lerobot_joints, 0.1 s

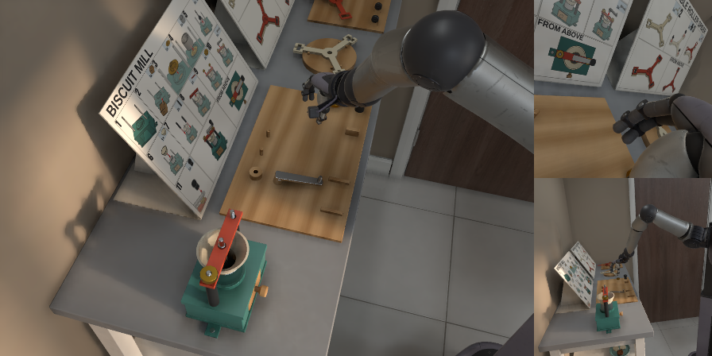R joints 133 35 -65 108 -9 17 59, 175 -647 117, 8 -18 -98, -22 -96 16, 48, tips 12 9 104, 20 70 105, 5 69 105, -9 34 55. Torso joints 847. Base. Camera 668 -31 893, -32 -52 -79, -85 53 -1
{"j1.pos": 132.5, "j2.pos": 34.6, "j3.pos": -65.3, "j4.pos": 108.0, "j5.pos": -8.6, "j6.pos": 17.2, "j7.pos": 58.6, "grip.pos": 59, "thumb_x.pos": 12.3, "thumb_y.pos": 9.0, "thumb_z.pos": 104.2, "index_x.pos": 19.9, "index_y.pos": 69.6, "index_z.pos": 105.1, "middle_x.pos": 5.1, "middle_y.pos": 69.3, "middle_z.pos": 105.0, "ring_x.pos": -8.7, "ring_y.pos": 34.2, "ring_z.pos": 55.2, "t1.pos": 847.5, "forward.pos": 0.0, "left.pos": 0.0, "turn_left.pos": 0.0}

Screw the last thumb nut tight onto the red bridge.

{"j1.pos": 139.5, "j2.pos": 48.3, "j3.pos": -70.7, "j4.pos": 97.1, "j5.pos": -16.6, "j6.pos": 11.1, "j7.pos": 56.2, "grip.pos": 60, "thumb_x.pos": 12.4, "thumb_y.pos": 8.7, "thumb_z.pos": 104.2, "index_x.pos": 19.9, "index_y.pos": 69.7, "index_z.pos": 105.1, "middle_x.pos": 5.1, "middle_y.pos": 69.4, "middle_z.pos": 105.0, "ring_x.pos": -8.7, "ring_y.pos": 34.3, "ring_z.pos": 54.6, "t1.pos": 847.5, "forward.pos": 0.0, "left.pos": 0.0, "turn_left.pos": 0.0}
